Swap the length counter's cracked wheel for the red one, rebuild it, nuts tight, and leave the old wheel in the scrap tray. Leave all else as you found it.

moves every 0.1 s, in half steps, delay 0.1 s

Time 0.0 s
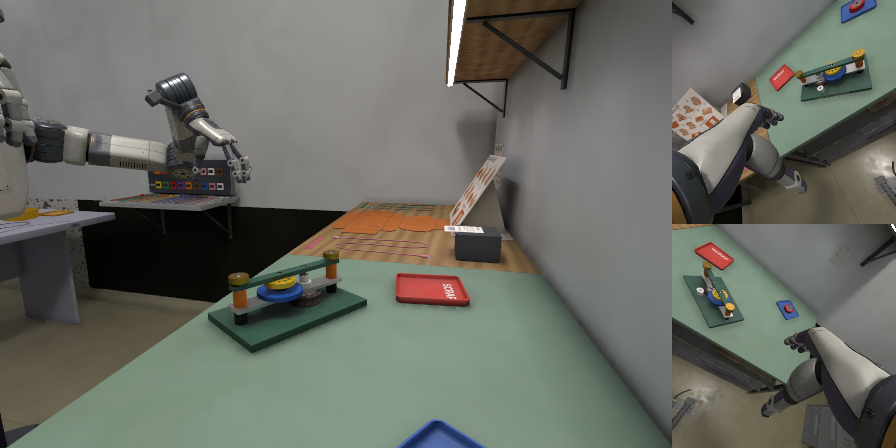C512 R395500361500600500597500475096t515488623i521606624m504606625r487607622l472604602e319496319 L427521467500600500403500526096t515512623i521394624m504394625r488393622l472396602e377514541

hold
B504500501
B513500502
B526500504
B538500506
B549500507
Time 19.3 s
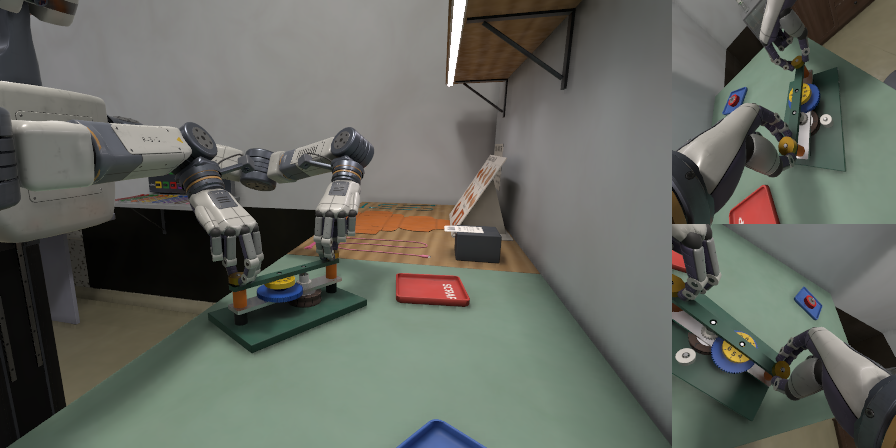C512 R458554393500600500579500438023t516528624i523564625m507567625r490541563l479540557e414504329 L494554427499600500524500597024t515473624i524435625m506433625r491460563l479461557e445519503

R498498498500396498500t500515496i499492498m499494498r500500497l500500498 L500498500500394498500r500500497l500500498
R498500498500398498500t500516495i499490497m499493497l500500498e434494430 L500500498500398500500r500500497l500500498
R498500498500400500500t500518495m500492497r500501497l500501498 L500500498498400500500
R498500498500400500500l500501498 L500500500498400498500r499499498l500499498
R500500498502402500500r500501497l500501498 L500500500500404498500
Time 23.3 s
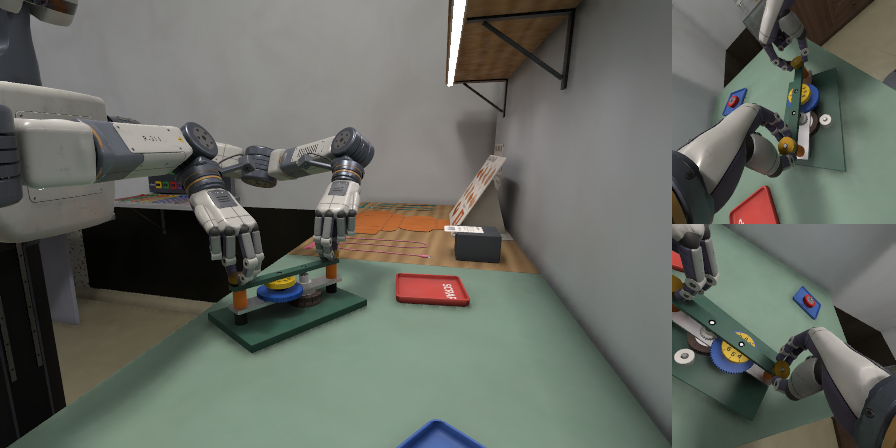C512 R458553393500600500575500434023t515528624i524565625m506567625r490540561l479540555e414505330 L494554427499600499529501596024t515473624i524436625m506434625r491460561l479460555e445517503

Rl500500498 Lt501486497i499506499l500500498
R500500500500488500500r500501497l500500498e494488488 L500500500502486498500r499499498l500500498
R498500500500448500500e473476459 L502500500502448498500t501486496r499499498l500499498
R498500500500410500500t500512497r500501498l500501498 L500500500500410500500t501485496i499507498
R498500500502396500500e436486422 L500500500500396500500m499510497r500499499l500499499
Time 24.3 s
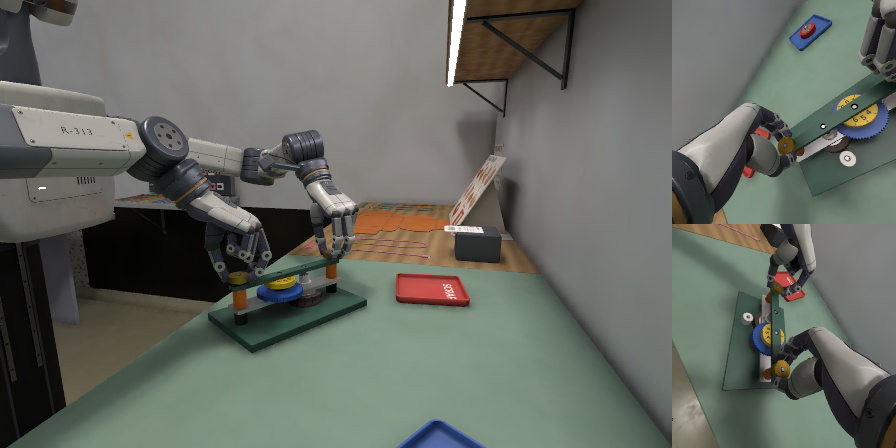C512 R457553393500600499592501539022t516529624i524565625m506567626r490542556l478542551e397500310 L494553426500600500427500568023t516472624i523435625m506433626r490458556l478458551e441518517

R500500498502412500500 L502500500502412500500
R500500498502416500500 L502500500502414500500
R502500500502416500500 L502500500500414500500t499485496i499508498
R502500500500414502500e525544521 L500500500500414500500e516498432
R502500498500406502500 L500500500500406500500
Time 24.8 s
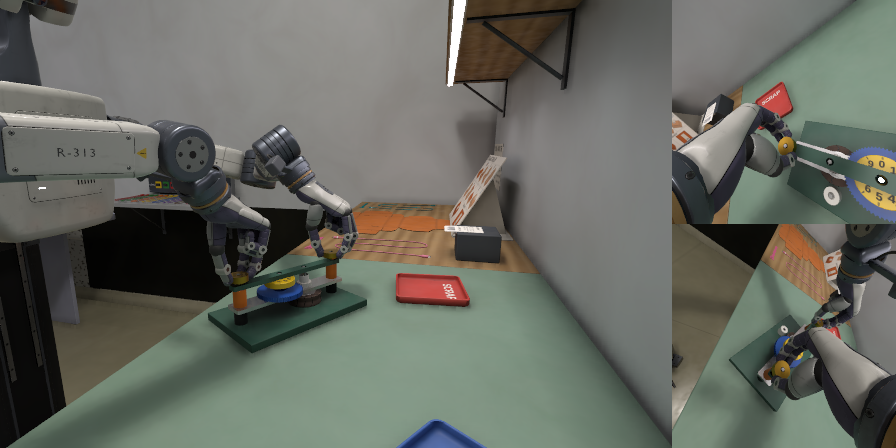C512 R457553392500600500540500592022t516528624i524565625m506566626r490542556l478542551e395502308 L494553426500600500400500498023t516473624i523436625m506434626r490457556l478458551e444519506

R502502498500394502500t499515496i499494498m500492497 L502500500500394502500t499486496i499507498m500509497e515492402
R500500500502416500500t499507498i500497499m500496498 L500498500502418500500t500493498i500503499m500504498e510488424
Rt500499500i500501500m500501500 L500498500502460500500t501500500i500499500m500499500e507480464
R500498502500522500500t500498500i500503500m500503500 L498498500500524500500t501502500i500497500m500498500e505472524
R500500502498576502500t500496500i500504500m500504500 L498498502500576500500t501504500i500495500m500496500
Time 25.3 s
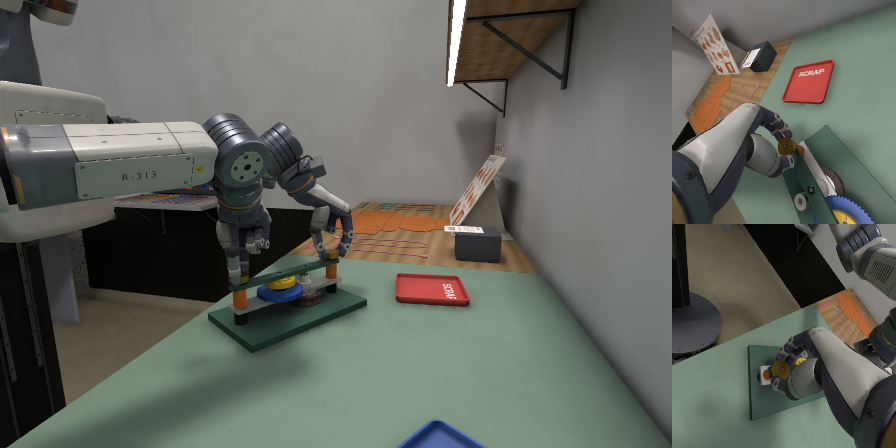C512 R458553392500600500481500598025t517527624i524566625m506567625r490542556l478542551e404509317 L495553426500600500419500442026t515474624i524435625m506432626r490457556l478458551e447517489

R498500502500600502500t499494500i500507500m500506500r500498502l500499501 L496498502500600500500t500506500i500493500m500494500r500502502l500501502
R498498502500596500500i500507500r500498506l501498505 L496500502500598502500t500506500r500502506l500501503
R500498502500590500500t499497500i500504500m500502500r500500505l500499504 L498500500498592500500t500502500m500498499r500500505l501503504
R500500502502588500500i500501501r500499504l501498504e480490483 L500502500498590500500r500500503l501501505
R500502502502588500500r500500502l500499504 L500502502498590500500r500500502
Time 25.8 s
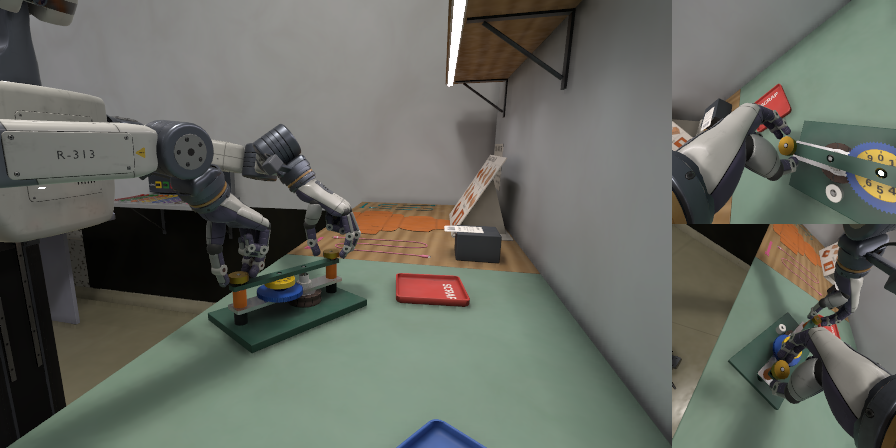C512 R457553392500600500564500577038t515521624i524574625m506573626r490541561l478540555e394504307 L494553426500600501403500525038t516480624i524428625m506427625r490459561l479461556e443515511

R500502502500590500500i500499500r500500502l501499504 L500500500498590500500r500500502l500500503
R502500502500594500500m501500500r500500502 L500500502498594500500r500500502
R504500502500596500500r500500502 L500500502498596500500r500500502l500500502
R504500500500596500500r500500502l500500501 L502500502498594500500t499500500r500500502
R504500500500596500500r500500502 L502500500498596500500
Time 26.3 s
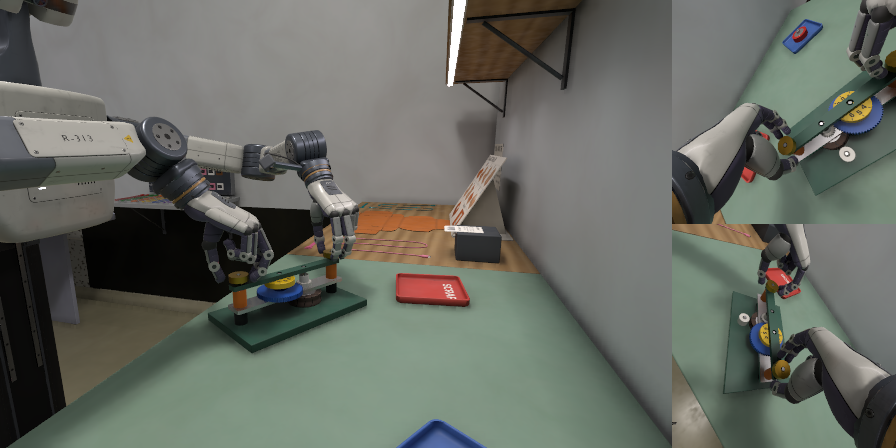C512 R457553393500600500599500516037t515521624i524573625m507573626r490541564l479539559e398505311 L494553427500600501445499583037t516479624i524428625m506427625r490459564l479461559e441515518

R502502500498598500500t500505500i500496500m500494500e564504566 L502500500498598500500t500496500i500504500m501504500r500501502
R502502500498602502500 L500500500500602500500
R502500500498596502500t500505500i500496500m500494500e560484576 L500500502500596500500t500496500i500504500m500504500
R500500500498562502500t500504500i500496500m500494500 L500500500498562500500t500497500i500504500m500504500
Rt500504500i500496500m500499499 Lt500497500i500504500m500504500
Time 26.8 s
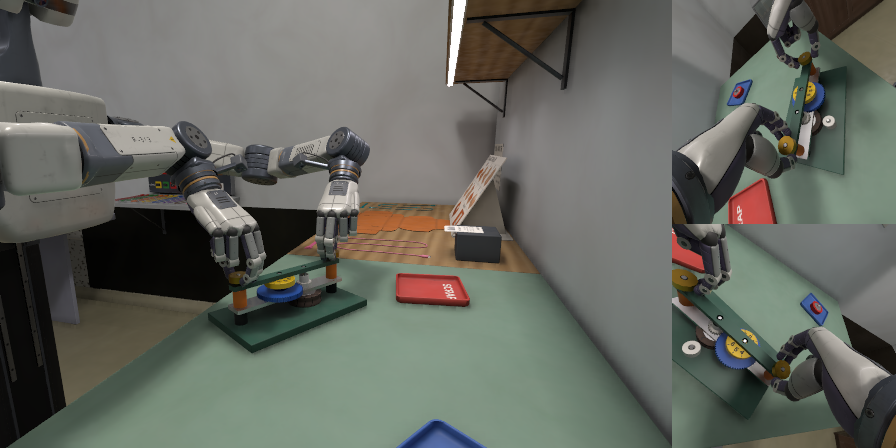C512 R458553393500600501578500438028t515525624i524569625m507568626r490541566l479539560e412506327 L494554427499600500524500597029t515475624i524432625m506431625r490460566l479461560e445516506

Rt500499500i500496500 L498498500500504498500t500497500i500504500m500504500
Ri500495500 Lt500501500i500502500m500499500
Rt500505499i499498500m499495499 Lt500494499m500502499r500500499l500500499
R500502502500474500500t500512497i499496498m499493498r500500498l500500498e487480478 L500500500500472500500t501488497i499504499m500505498r500500497l500500497
R498502502500432500500t501517495i498493497m499491497r500500497l501500497 L500500500502432500500t501485496i499505498m500507497l501500497
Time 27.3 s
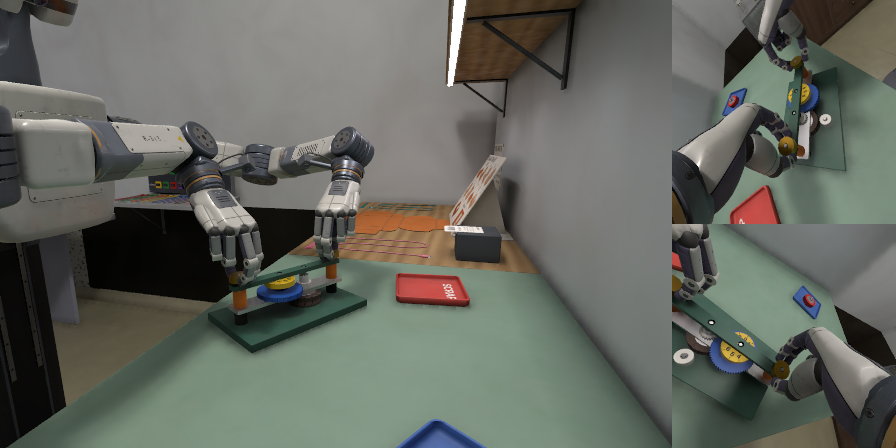C512 R458553393500600500576500435025t515527624i524565626m506567625r490541566l479539560e414505330 L494553427500600500528500596026t515474624i524435625m506433625r490460566l478461559e445516503

R496500500500406500500t501515496e446476427 L500500500500406500500t501489497m500505498r500500497
R498498498500400500500m500491497r500500497l501501497 L500500498500400500500t501489497i499506498m499507498r500500497l501499498e482490565
R498498498502402500500t500515496i499492498m500490497r499500497 L500500498500402500500t501487497i499507499m499508498r500500497l501500498e485490546
R498498498502404500500l500500498 L500498498500404500500t502485496i499508498m499509497r500500497l500500498
R498500498502406500500t499516495r500500497l500500498 L500500500498406500500t501484496m500509497r500500497l500500498
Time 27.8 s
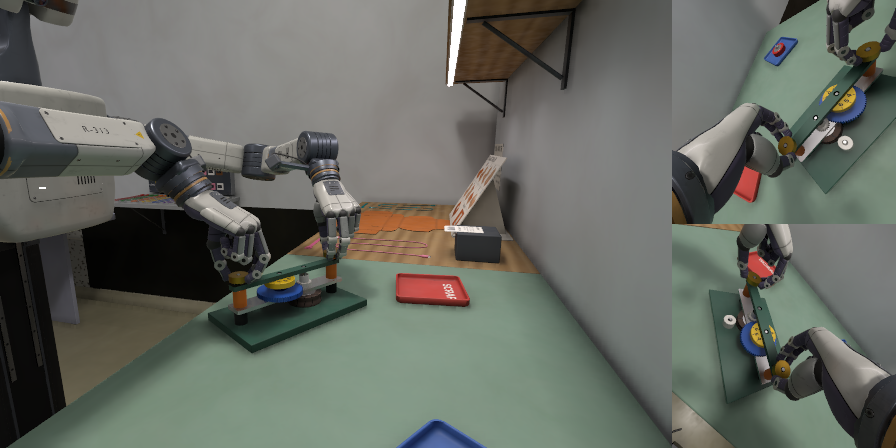C512 R458554393499600500600501509022t517528624i523565625m506566625r490540561l479540555e402500315 L494554426500600501451499587023t515473624i524435625m506434625r490460561l479460555e441515517

R498500498500406500500l500500498 L500500500500406500500t502484496l500500498
R500500498502410500500 L500500500500408500500r500499497l500499498
R500500498502414500500t499515496i499493498r500501498l500501498 L502500498500412500500
R500500498502416500500 L502500498500414500500
R502500498502416500500 L502500500500416500500r499499499l500499499
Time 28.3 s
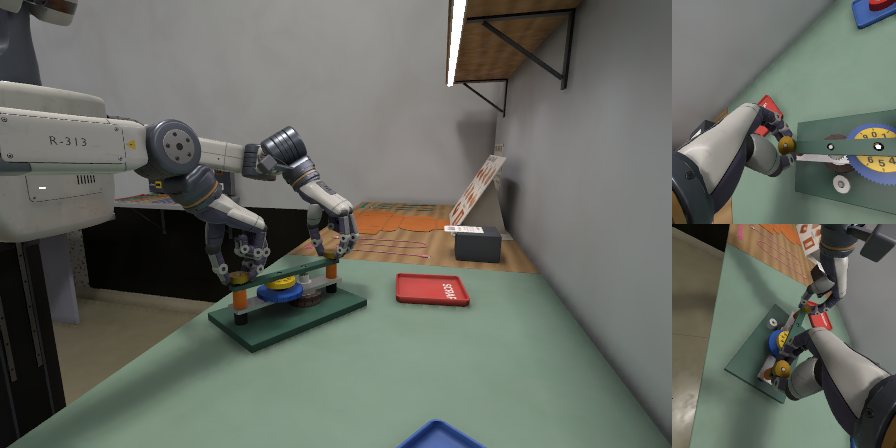C512 R457554392500600499563501577022t516528624i524565625m506566625r490541558l479540552e394500307 L494553426500600500403500526023t515472624i524436625m506434625r491459557l479459552e443515513

R502500498502414500500t498516495r499501499l500501499e525548523 L502500500502414500500
R502500498500404500500 L502500500502404500500
R502500498500394500500t498514496i499494499m500492497 L502500500502394500500t501487496i499506498m500507497r500499499e515494400
R502498500500420500500t500506499i500498500m500496499 L500498500500420500500t500494499i499502499m500503499e510484430
Rt500499500i500501500m500501500r501499500l500499500 L500498500500464500500t500501500i500499500m500499500r500501500
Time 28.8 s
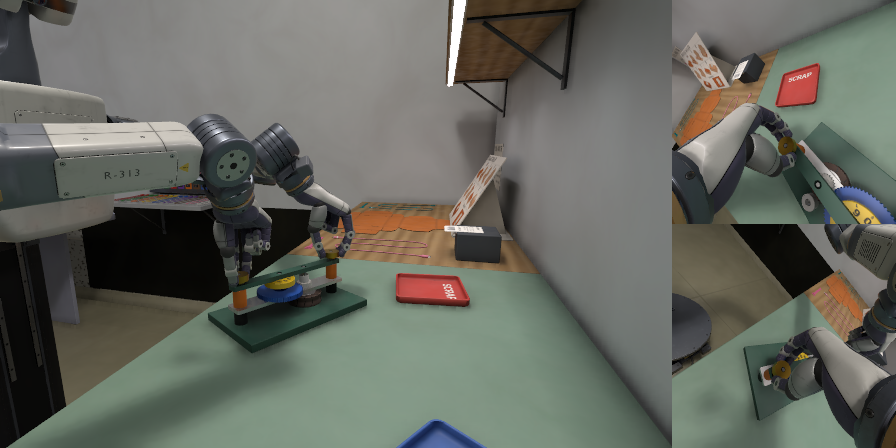C512 R457553392500600500488500599022t516528624i524565625m506566625r490542557l478542551e401509314 L494553426500600500415500447023t515473624i524436625m507434625r490458556l478458552e447516494

R500498502498528500500t500497500i500503500m500503500 L500498500500528500500t501503500i500497500m500497500r500501501e503470528
R500500502498580500500t499496500i500505500m500505500 L500498500500582500500t501504500i500495500m500495500
R498500500500602500500t499494500i500507500m500506500r500499502l501499503 L496498502500602502500t501505500i500493500m500494500r500500502l501502502
R498498502500598498500m500504500r500499506 L496500502500600502500t500505500m500497500r500499504l501502503
R500498502500590498500t499497500i500503500 L498502500500592500500t500503500r500501505l500502506
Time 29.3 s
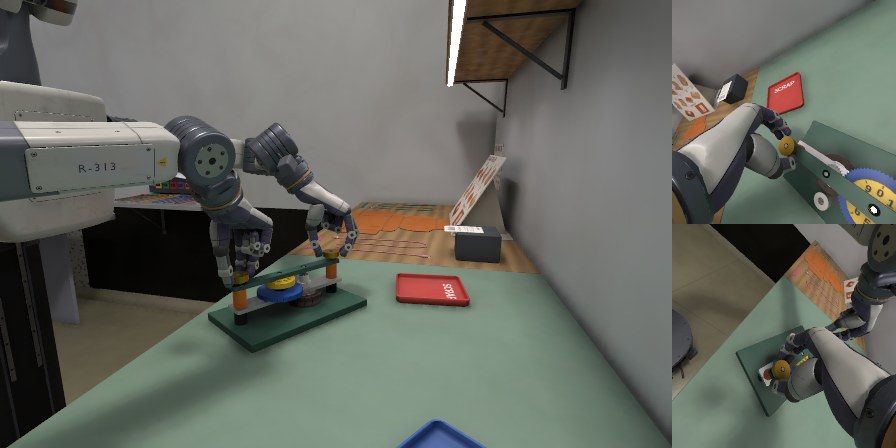C512 R457553392500600499539501592036t516521624i524572625m506573626r491540559l479540554e395506309 L494553426500600501400500496036t515479624i524428625m507427625r490459559l479460553e446511505

R500500502502586500500m501500500l500499505 L500502500498590500500t500501500
R500502502502588500500r500500502e498500500 L500502500498590500500r500500502
R500500502500590500500r499500502 L500500502498590500500r500500502l501500502
R502500502500594500500l501500502 L498500502498592500500r500500502
R504500502500596500500r500500502 L500502502498596500500r500500502l501500502
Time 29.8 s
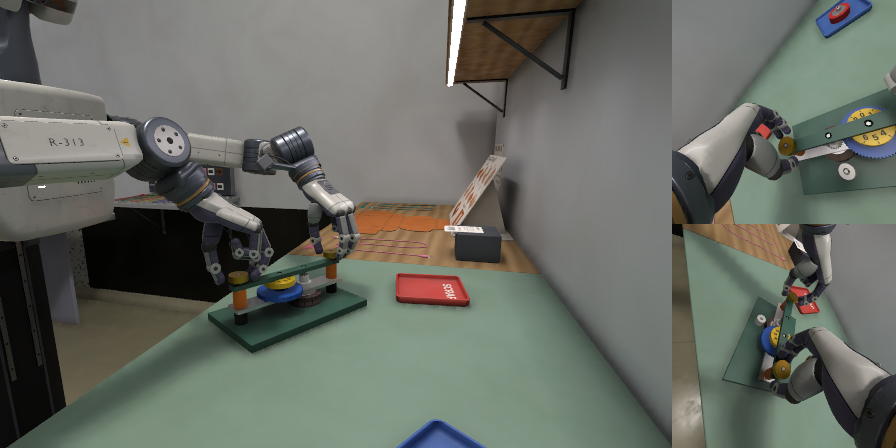C512 R457553392500600500589500546038t515520624i524573625m507573626r490540564l478539558e394505308 L494553426500600501421499562038t515480624i524427625m507427625r490460563l479461558e442511516

R504500502500594500500r500500502e551504545 L502500502498594500500r500500502l500500501
R504500500500592500500 L502500500498592500500r500500502
R502500498500596500500t500505500i500495500m500494500 L500500500498594500500t500495500i499504500m500505500
R502502500498600502500e566506580 L500500500498600500500
R502502500498598502500t500505500i500495500m500494500e562486580 L500500500498598500500
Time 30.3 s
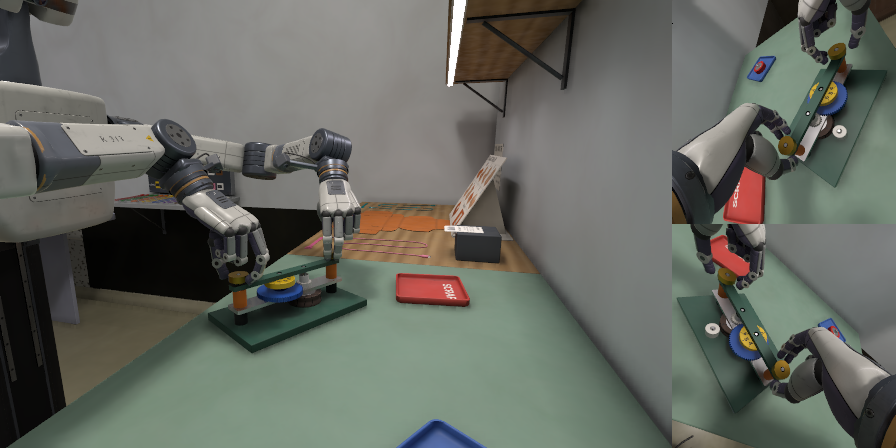C512 R458553393500600501594500466033t515522624i524571625m507570626r490540566l479539559e406507319 L494553427500600500492500600034t515478624i524429625m507430625r490460566l479461560e443514514

R502500500498564500500t500504500i500495500m500499500 L500500500498564500500t500496500i500503500m500499500
Rt500504500i500495500e515484520 L500500500500526500500i500503500
R496500500t500499500i500495500 Lt499501500i500503500
Rt500499500i500497500 Li500504500
Rt500507498i499497499m500495498r500501499
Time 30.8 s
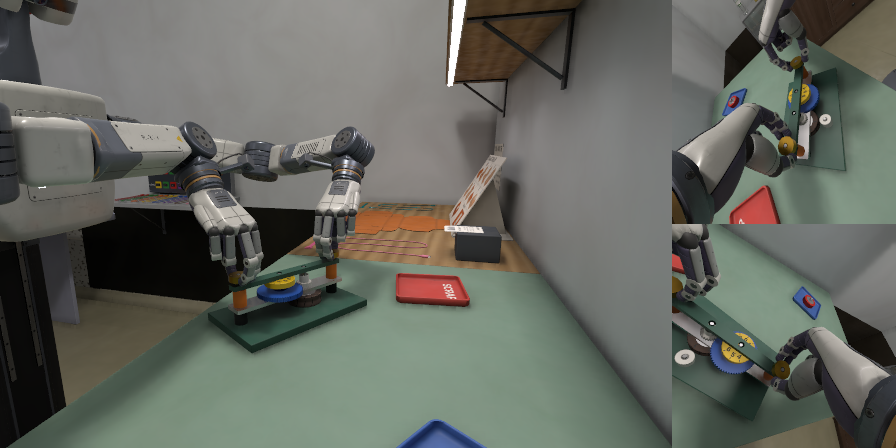C512 R458553393501600500575499434027t515525625i524565626m507569626r490540566l479539559e414504330 L494553427500600500529500596029t515475624i523434625m507430625r490460566l479461560e446514503

R500502500500474502500t501514497i498493498m499492498r500500497l500500498e487482478 L500502500500472498500t500501500i500504500
R498500500500432502500t501518495i498491497m499490497 L500500500502432498500t500495499i500500499m500502499
R496498500500406500500r500500497l501500497 L500500502500406500500t501490498i499502499m500504499r500500497l500500498
R496500500500402500500t500517495i499491497r500500497e440490430 L500498500500402500500t501487497i499504498m499506498l501500497
R498500498500404500500r500500497l501501497 L500498498498406500500t501490498i499506499r500500497
